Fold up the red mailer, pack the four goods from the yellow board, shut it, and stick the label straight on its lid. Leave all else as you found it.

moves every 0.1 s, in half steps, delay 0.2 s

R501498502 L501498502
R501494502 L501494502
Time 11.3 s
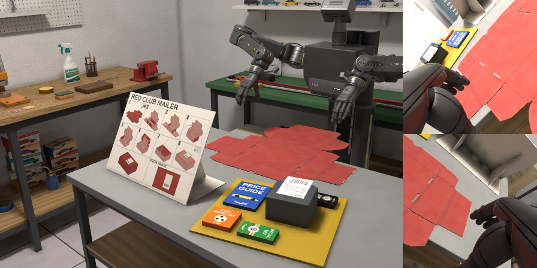C521 R550621673500600500424500435080t513490603i518589604m503590605r489590602l476588586e547564761 L627621610500600500576500565081t513510603i518411604m503410605r489410602l476412586e721579614

R501482502e499484498 L501482502e497482500
R500466503e499466498 L500464503e497464500
R500446503e500450500 L501446504e497446500
R501434504e501444502 L501432504e497442500
R502436503e500444500 L502436503e497444500
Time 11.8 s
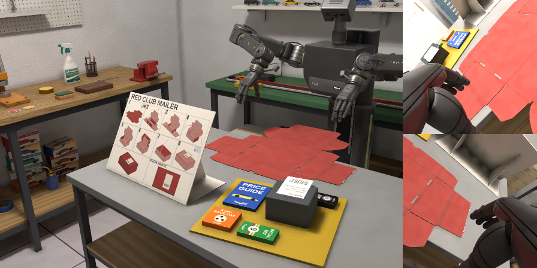C521 R550619673500600500424500435080t513490603i518589604m503590605r489590602l476588586e547561761 L627618610500600500576500565081t513510603i518411604m503410605r489410602l476412586e721577614

R501438502e500444500 L501438502e497442500
R501444502e500446497 L501444502e497444500
R501448502e499448498 L501448502e497446500
R501450502e499448498 L501450502e499446498
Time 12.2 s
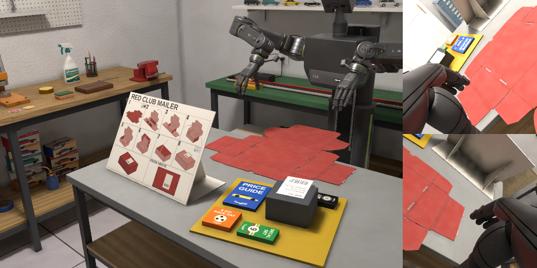C521 R550608673500600500424500435080t513490603i518589604m503590605r489590602l476588586e548552762 L627608610500600500576500565081t513510603i518411604m503410605r489410602l476412586e721568614

R501456502e498450497 L501456502e499446498
R501468502e498462497 L500468503e497460500
Le499478498
R501496504
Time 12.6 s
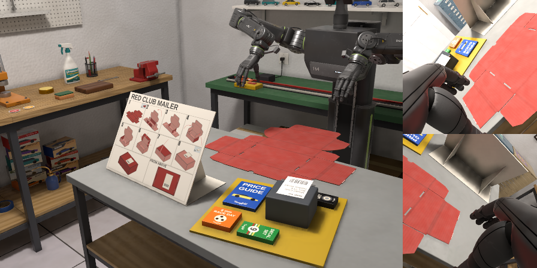C521 R550600673500600500424500435080t513490603i518589604m503590605r489590602l476588586e547543762 L627599610500600500576500565081t513510603i518411604m503410605r489410602l476412586e721558614

hold
hold
hold
R501498502 E497501
E479505
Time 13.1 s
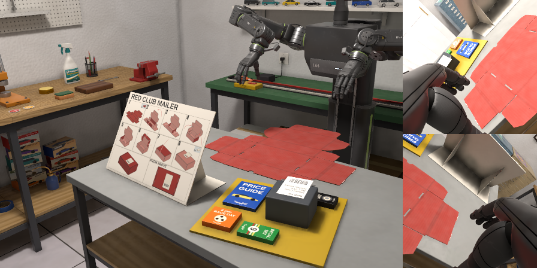C521 R550598673500600500424500435080t513490603i518589604m503590605r489590602l476588586e547540761 L627598610500600500576500565081t513510603i518411604m503410605r489410602l476412586e721556614

E452511
E428517
E423518
E441514
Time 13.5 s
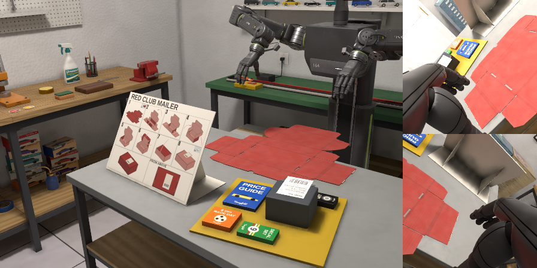C521 R550598673500600500424500435080t513490603i518589604m503590605r489590602l476588586e547540761 L627598610500600500576500565081t513510603i518411604m503410605r489410602l476412586e721556614

hold
hold
hold
hold
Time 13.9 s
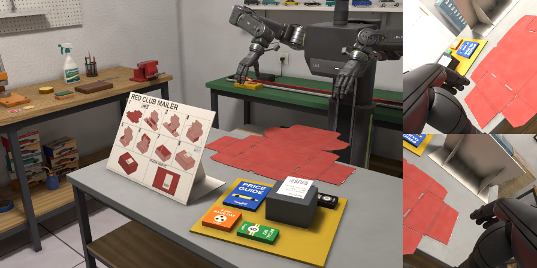C521 R550598673500600500424500435080t513490603i518589604m503590605r489590602l476588586e547540761 L627598610500600500576500565081t513510603i518411604m503410605r489410602l476412586e721556614

hold
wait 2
B505504507
B515513521
B527523538
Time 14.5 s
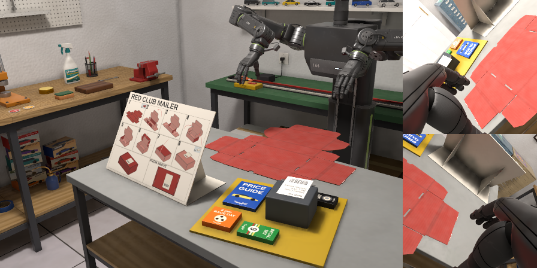C521 R550598673500600500424500435080t513490603i518589604m503590605r489590602l476588586e547540761 L627598610500600500576500565081t513510603i518411604m503410605r489410602l476412586e721556614

B537532551
B542537559
B543539561
L504498504 B539536557
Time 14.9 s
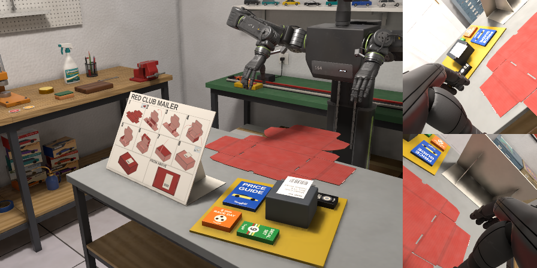C521 R555598646500600500432500427080t513490603i518589604m503590605r489590602l476588586e544540737 L639597592500600500568500573081t513510603i518411604m503410605r489410602l476412586e730556607

B532529546
B521518530
B510508513
hold
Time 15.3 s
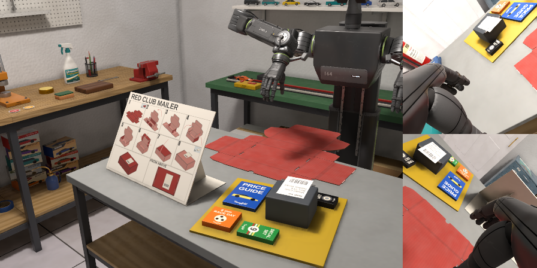C521 R568598608500600501444501417080t513490603i518589604m503590605r489590602l476588586e542540697 L660598568500600501556500583081t513510603i518411604m503410605r489410602l476412586e747556598

hold
hold
hold
hold
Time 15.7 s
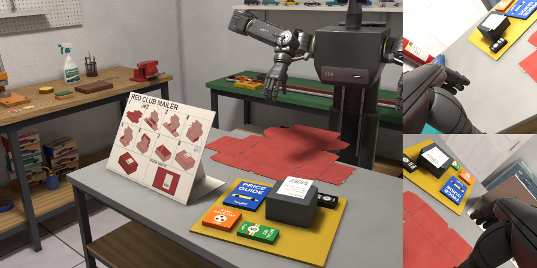C521 R568598608500600500445500417080t513490603i518589604m503590605r489590602l476588586e542540692 L660597568500600500555500583081t513510603i518411604m503410605r489410602l476412586e749556596

hold
hold
hold
Rm500498500
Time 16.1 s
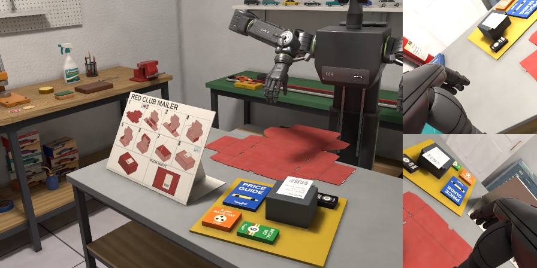C521 R569598606500600500445500417080t513490603i518589604m503590605r489590602l476588586e543540691 L661598567500600500555500583081t513510603i518411604m503410605r489410602l476412586e749556596

Ri498500500m500484499r500491501l500498501
Ri496500500m500463488r500464495l502480506
Ri496500500m501453468r502446473l505455497
Ri497500500m502465463r502457456l506449473
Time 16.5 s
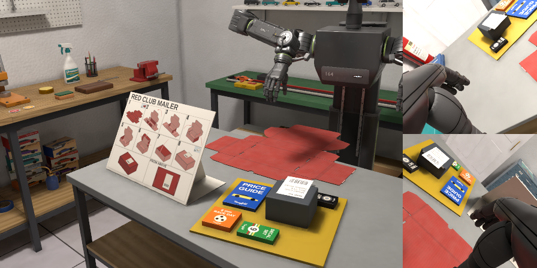C521 R569598607500600500445500417080t513490603i517589604m503579605r489584603l476586587e543540691 L661598567500600500555500583081t513510603i518411604m503410605r489410602l476412586e749556596

Rr502480463l503468461
Rl502490471
Rm500499494l501499488
Rr500501496l501500495
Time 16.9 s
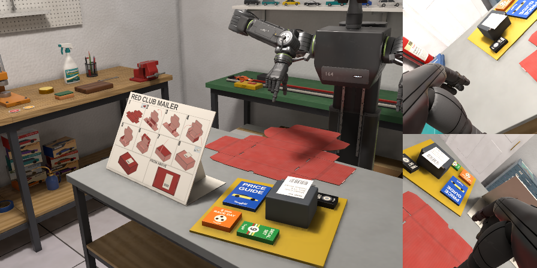C521 R569598607500600500445500417060t513490603i513589604m505537567r491533561l482532559e543540691 L661598567500600500555500583081t513510603i518411604m503410605r489410602l476412586e749556596

R488520526497484500500t500506501i500495501m500500497 L473512514500512500500
R470550564493458501500t500509500i500490498 L431532536500530500500
R450580600489434499500t500512495i500487493r500500499l500500499 L391552556500546500500e417470446
R440594619486420499500t500513488i500487486 L367560568500554500500
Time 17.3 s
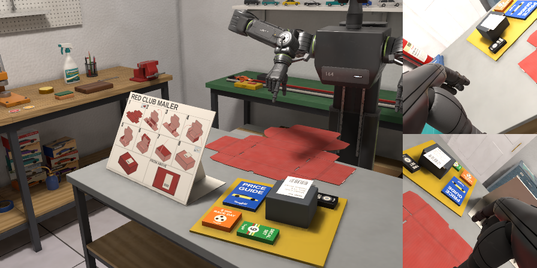C521 R568598607500600500446500416058t513491604i513587604m505536563r491534557l482533551e542541692 L660598567500600500556500583081t513510603i518411604m503410605r489410602l476412586e749556596

R438598626487416497500t500511487i500489489 L362562572500558500500
R442598625486416499500t500509492i500497496 L364564570500558503500
R446596620486418499500t500507499i501494499m500500499r500500499l500500499 L371564567500558503500e361492451
R446592614486422499500t500500499i500498499l500501500 L374562564500556503500
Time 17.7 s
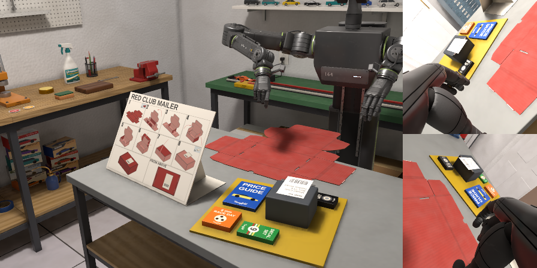C521 R558615627502600494491494401031t513509593i513568592m505536563r492534556l482533550e536557719 L637609578502600500580499560081t513510603i518411604m503410605r489410602l476412586e733550587

R444592608487426500500t500503498i500500499l500501500 L376562563500554503500
R446594601487430500500t501512496i501492497m500500498r500500499l500500499 L373562566501556502500
R456598585489440499500t500500499i500499500m500500501r500500501l500499500 L368564567501556502500e353524488
R473604556492460499500t500498500i500501500m500500501r500500501 L367564568500558503500e346528502
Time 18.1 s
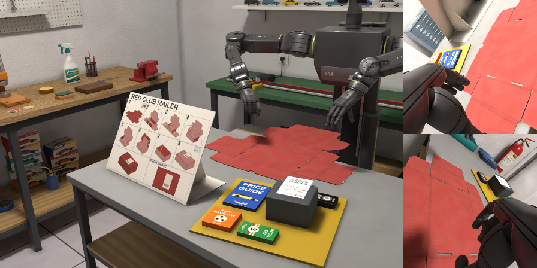C521 R549631646506599488535487407025t513513591i513566591m505536562r492534555l482533550e540569742 L616619589501600500595499532081t513510603i518411604m503410605r489410602l476412586e710549579

R487592529494478499500e487516472 L371566564501556504500e354534511
R498560510 L380568559501552504500e364544521
R501526504t500499500 L404576547501542504500e387554523
L439590532498528504500
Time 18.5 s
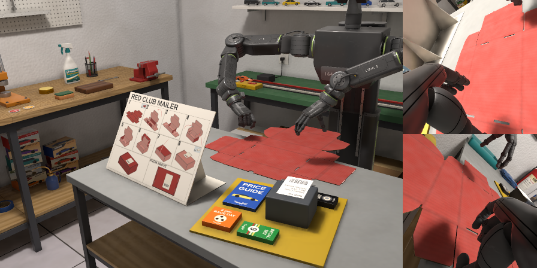C521 R544648655510598485555482419024t513514590i513566591m505536562r492534556l482532550e541572742 L594630600502600500600498499081t513510603i518411604m503410605r489410602l476412586e685553579

L473586517
L492558506
hold
hold
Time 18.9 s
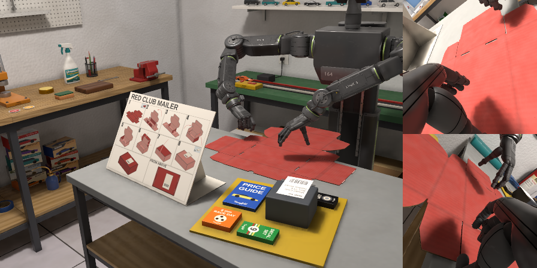C521 R544650656510598485556482419025t513513590i513566591m505536562r492534556l482532550e540573741 L583643605501600500599499484081t513510603i518411604m503410605r489410602l476412586e669563582

hold
hold
L503500500
hold
R506496501 L506500501
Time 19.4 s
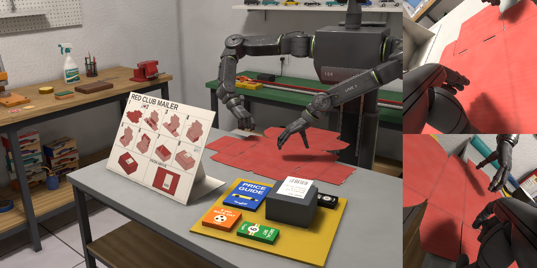C521 R544650655510598485556482419025t513513590i513566591m505536562r492534556l482532550e540573741 L583646605500600499599500484081t513510603i518411604m503410605r489410602l476412586e668566582

hold
R506496501 L506498501
hold
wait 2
R503508500 L501522502
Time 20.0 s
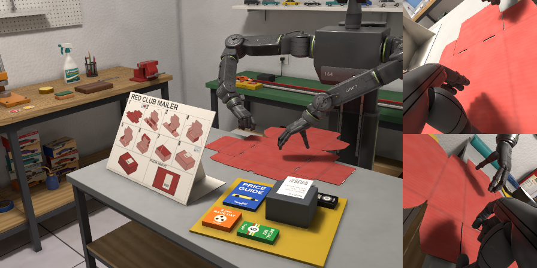C521 R545649655510598485556482419025t513513590i513566591m505536562r492534556l482532550e540573741 L583646605500600499599500484081t513510603i518411604m503410605r489410602l476412586e669566582

R502518499501500502500 L501544502503500500500
R502526499 L501554502
R502526499 L500544500
R503518500 L501534502
L504528502
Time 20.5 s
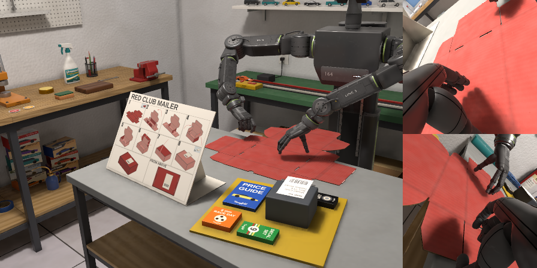C521 R545651655510598485556482419025t513513590i513566591m505536562r492534556l482532550e540574740 L583651605500600500599500484081t513510603i518411604m503410605r489410602l476412586e668570582

L506522501
hold
hold
Lm500501502
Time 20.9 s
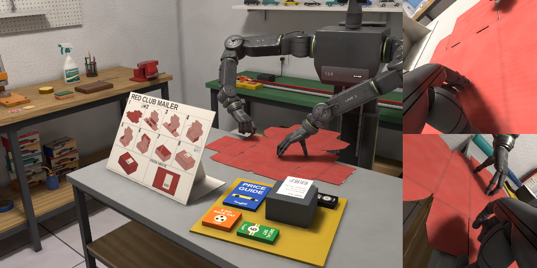C521 R545654655509599486556483419025t513513590i513566591m505536562r492534556l482532550e539574739 L583655605498600501599502484081t513510603i518411604m503410604r489410602l476412586e668573582

hold
L504518502m500500503
hold
hold
R499500498
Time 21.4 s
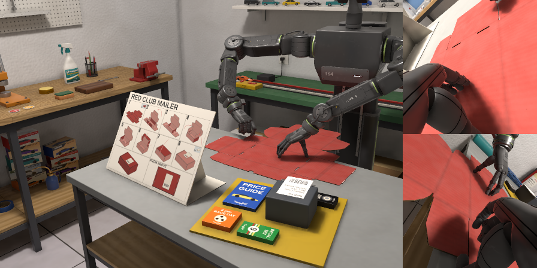C521 R545654655509599486556483419025t513513590i513566591m505536562r492534556l482532550e539574738 L583655605497600501599503484081t513511603i518411604m503411604r489410602l476412586e668574582

R497500497 Lt500499500m500499502
hold
R499500498 Lt500498501
hold
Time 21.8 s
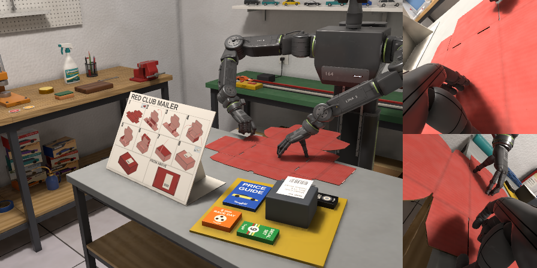C521 R545654655509599486556483419025t513513590i513566591m505536562r492534556l482532550e539574738 L583655605497600501599503484081t513511603i518411604m504411605r489410602l476412586e668574582

hold
R502512499 L504522502
R502524499
R503528497 Lm499498502
R503524495 Lt500497501
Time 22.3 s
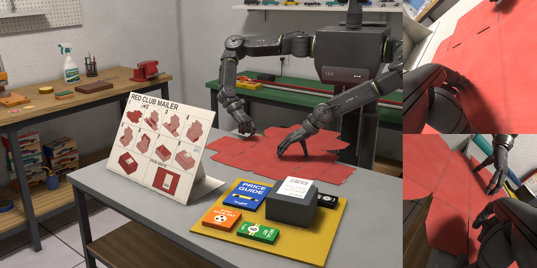C521 R545654655509599486556483419025t513513590i513566591m505536562r492534556l482532550e539574738 L583655605497600501599503484081t513511603i518411604m504411605r489410602l476412586e668574582

R506516492
R512508490 L503524500
R515506487
R516506484e500510497
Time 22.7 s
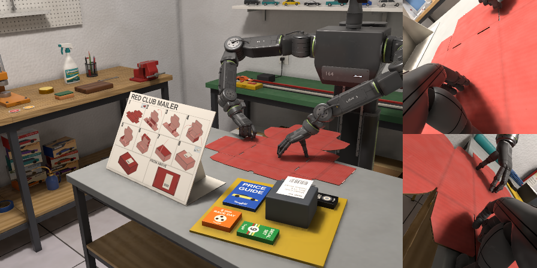C521 R545658655509599486556483419025t513513590i513566591m505536562r492534556l482532550e538575736 L583655605496600501599504484081t513511603i518411604m503411605r489410602l476412586e668574582

hold
R510504490500500497500t502502500 L503524500m500498501
R508502491
R506498492 Lm501497501
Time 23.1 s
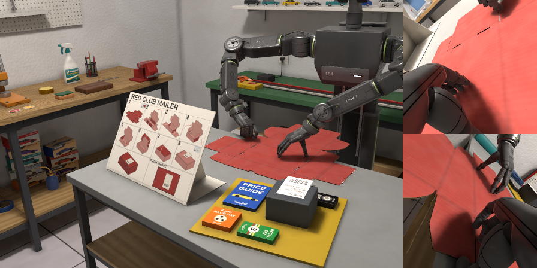C521 R547658654508599486556484419028t512511591i513566591m505536562r492534556l482532550e538576736 L583655605496600500599504484081t512511603i518411604m503411606r489410602l476412586e668574582

R506490492497500497500t503504499
R506482492495500497500t504505499 Lm500496501
R508470491492500494500t504506498 Lm500496501
R512460490488500492500t504507497
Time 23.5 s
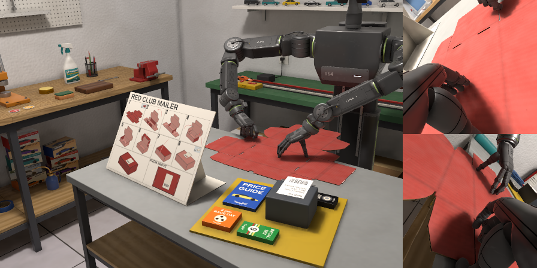C521 R547657653509599486556483419029t512509592i513566591m505536562r492534556l482532550e538576736 L583655605496600500599504484081t513511603i518411604m503411605r489410602l476412586e668574582

R517452486485500489500t504508497 Lt500496501
R523446481481500487500
R525444477480502485500t499499500 Lm500502502
R531448472480500485500t498497501 Lt501496501m500503502
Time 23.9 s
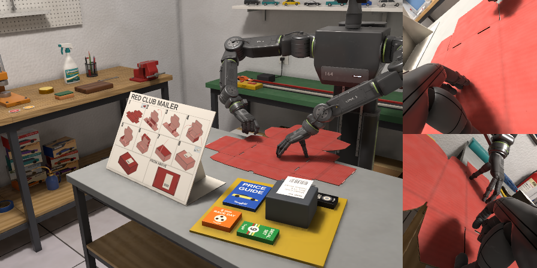C521 R549651652513597480555476420024t515515590i513566591m505536562r492534556l482532550e539575739 L583655605497600501599503484081t512512603i518411604m503406605r489410602l476412586e668574582

R539458468484500487500t497497501 Lm500504502
R537466470488500492500t498498501 Lm500505502
R522466482495500497500 Lt501495501m500506502
R497466500501500502500 Lm500507502
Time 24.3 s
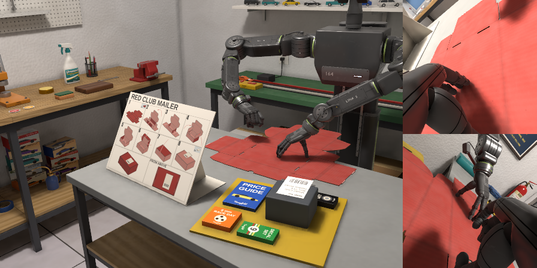C521 R554642647520593470553464423024t514514590i513566591m505536562r492534556l482532550e540575740 L583655605497600500599503484081t512511603i518411604m504406605r489410602l476412586e668574582

R465490526507500505500 Lt502493502m500508503
R444522546509500505500
R441558548 Lt502492502m500510503
R454572538 Lt502491502
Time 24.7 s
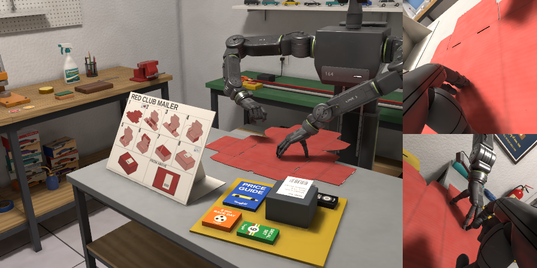C521 R555637647521593469553463423025t513513591i513566591m505536562r492534556l482532550e541574742 L583655605497600500599503484081t512512602i518411604m504406604r489410602l476412586e668574582

R472558520 Lm500511503
R486532509 Lm500512503
Lt502492502m500513503
Lt502493502
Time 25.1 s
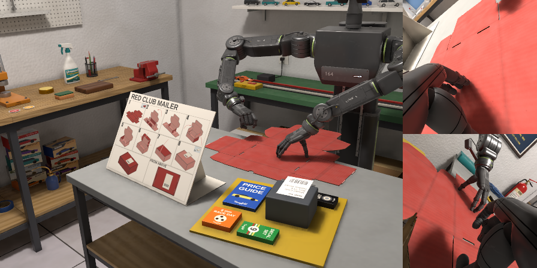C521 R547647654520594472553465423025t513513591i513566591m505536562r492534556l482532550e541575742 L583655605497600500599503483081t512511603i518411604m503406604r489410602l476412586e668574582

Lt502494501m500514503
Lt502495501m500515503
R500514500509500505500 Lm500515503
R498538504524502517500 Lm500516503
R498552504531502521500e488500473 L504522502501500494500m500517503
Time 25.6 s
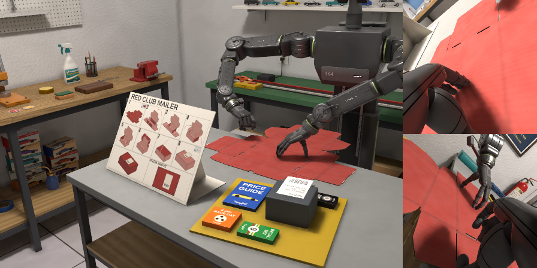C521 R546649654519594472553466422025t513513591i513566591m505536562r492534556l482532550e541576742 L583655605497600500599503483081t512511603i518411604m503407604r489410602l476412586e668574582

R498546501e490498475 Lt502495501
R502534496 Lm500518503
R503524497 Lm500518503
R506516495 L507522502m500519503
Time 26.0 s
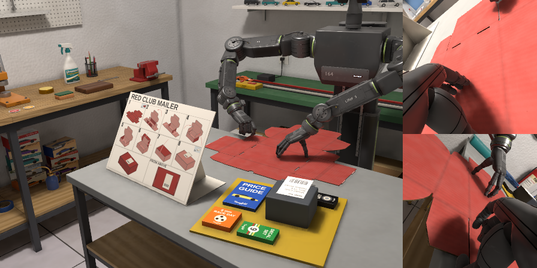C521 R545656655511598485555481418025t513513591i513566591m505536562r492534556l482532550e539576738 L582655605497600500598503483081t513512602i518411604m503407604r489410602l476412586e667574582

R508508494
R511508491 Lm500519503
R514506489 Lm501520503
R514506489t501500500
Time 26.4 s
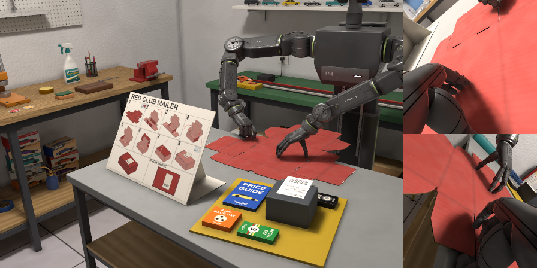C521 R546658655509599486555483418025t512513590i513566591m505536562r492534556l482532550e539576737 L582655605497600500598503483081t512512602i518411604m502408604r489410602l476412586e667574582

R515506487 Lm502521503
R514506489t502500500
R512504490t502501500 Lm502521503
R511504491 Lm502521503
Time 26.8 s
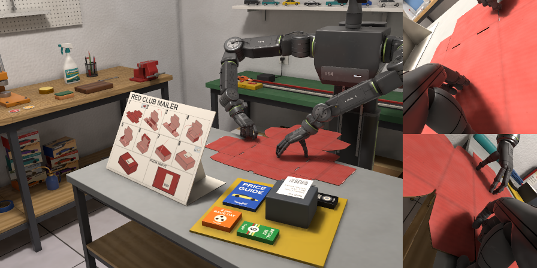C521 R547658654509599486555484418027t512512591i513566591m505536562r492534556l482532550e538576736 L582655605497600500598503483081t512512602i518411604m502408604r489410602l476412586e667574582

R509502492t503504499 Lm502521503
R511500494 Lm502522503
R511498494497500497500 Lt502495501
R509494495t503505499
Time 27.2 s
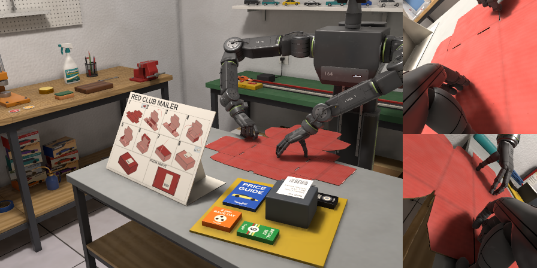C521 R547658653509599486555484418029t512510591i513566591m505536562r492534556l482532550e538576736 L582655605497600500599503483081t513512602i518411604m503409605r489410602l476412586e668574582

R506492495 Lt501496501m501515503
R506490495497500497500t503506498 Lm501512503
R506488495 Lm501511503
R508488494497500497500 Lm501509503
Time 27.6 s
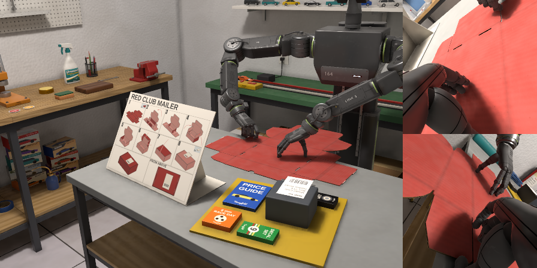C521 R548657653510598485555482418028t513511591i513566591m505536562r492534556l482532550e538576736 L582655605496600500598504483081t514509603i518411604m504417606r489410602l476412586e668574582

R508488494t502506497 Lt500496501m501507503
R508488494496500498500 Lm501505503
R508486494t501506497 Lm501504503
R503488495496500498500t499500500 Lm501502502
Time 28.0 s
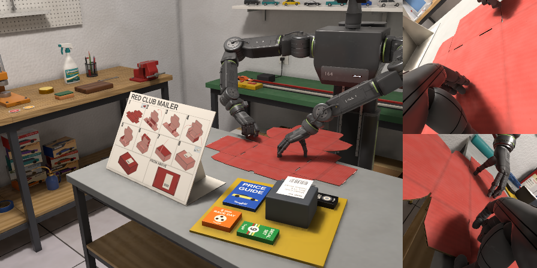C521 R548656653511598484555481419027t514511591i513566591m505536562r492534556l482532550e539576737 L582655605496600500598504483081t514509603i518411604m504418606r489410602l476412586e668574582

R500488497497500497500t498497502 Lm500502502
R500488497496500495500t498496502 Lm500501501
R502486496495500497500 Lt499498500m500500501
R505482496493500495500 Lm500498501
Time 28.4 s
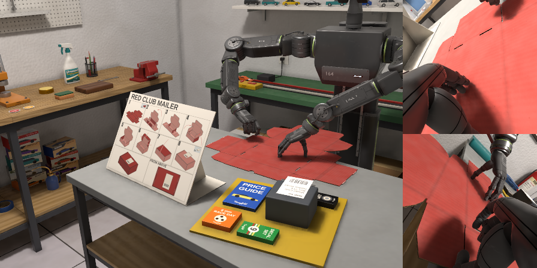C521 R549653652512598482555479419022t515516589i513566591m505536562r492534556l482532550e539576737 L583655605496600500599504483081t514507603i518411604m504416606r489410602l476412586e668574582

R506480495493500495500 Lm500497502
R508478494492500494500 Lm500496502
R508476491492500494500 Lm500496502
R513470487489500493500 Lm500495502
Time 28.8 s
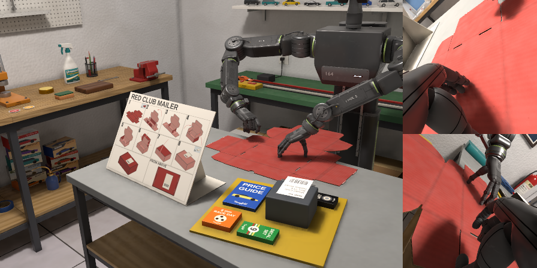C521 R550651651514597479554475420025t514513591i513566591m505536562r492534556l482532550e540575739 L583655605497600500599503483081t513507603i518411604m504416605r489410602l476412586e668574582

R522462479487500490500 Lm500494501
R530460473484500490500 Lm500493501
R537464467485500489500 Lm500492501
R528466474 Lt500499501m500491500
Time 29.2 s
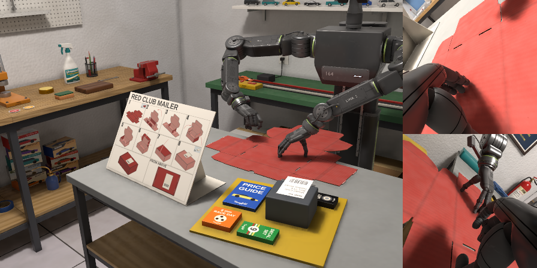C521 R552645649518595473553468422025t514513591i513566591m505536562r492534556l482532550e540575740 L583655605497600500599503483081t513507603i518411604m503415606r489410602l476412586e668574582

R510466490499500498500 Lm501490500
R480478514505500503500 Lm501489500
R451508538509500505500 Lm500488499
R440542547509500505500 Lm500487499
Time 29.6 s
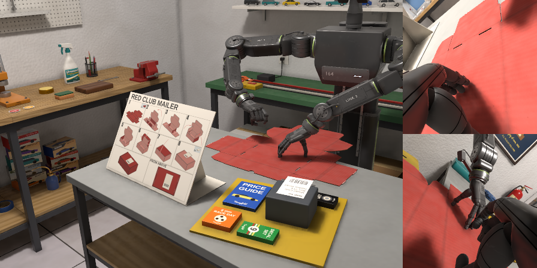C521 R557639645522592468552461424025t514513591i513566591m505536562r492534556l482532550e540575741 L583655605497600500599503483081t513506604i518411604m503415606r489410602l476412586e668574582

R445570543 Lt501500500m500487499
R462568529 Lt501501499m500486498
R479546515 Lm500485498
hold
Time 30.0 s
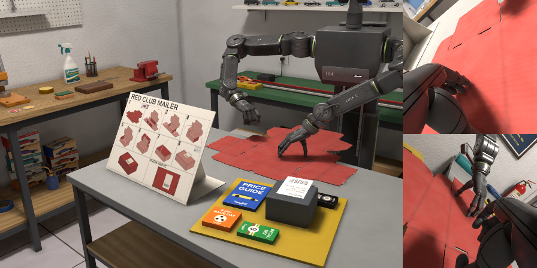C521 R549643652519594472553466422025t514513591i513566591m505536562r492534556l482532550e541574743 L583655605497600500599503484080t513505604i518411604m503414606r489410602l476412586e668573582

Lm500491498
Lt502498501m500499500
Lm501501501
Lm501504501
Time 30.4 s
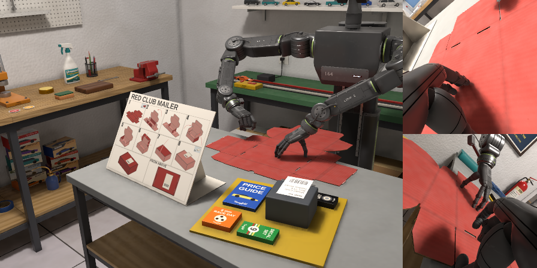C521 R546649654519594472553466422025t514513591i513566591m505536562r492534556l482532550e541575742 L582655605500600500599500483081t512508603i518411604m503400604r489410602l476412586e667573583

R502500499 Lt503498501m501506502
R503500497 Lm501508502
Lm501509503
Lm501511503
Lm501513503
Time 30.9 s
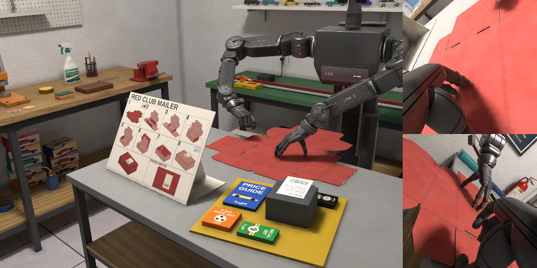C521 R546649654519594472553466422025t514513591i513566591m505536562r492534556l482532550e541575742 L582655605500600500599500483081t512508603i518411604m503400603r489410602l476412586e666573583

R502500499 Lm501515503
Lt503498501m501517504
Lm501518504
Lm501519503
Lt504498500m501520503
Li501499499m500521503
Lm500521503
R503500500 Li500498499m500522503
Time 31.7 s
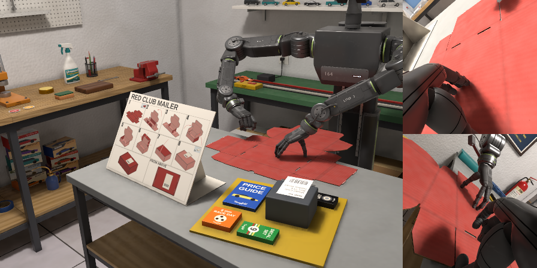C521 R546649654519594472553466422025t514513591i513566591m505536562r492534556l482532550e541575742 L582655605499600500599501483081t513509603i518412604m504404603r489410602l476412586e667573583

R504518502512502508500 Lm500523503
R508542504527504517500 Li500500501m500523503
R510550502529504520500e487498472 Li500501501m500524503
R507544499 Lm500525503
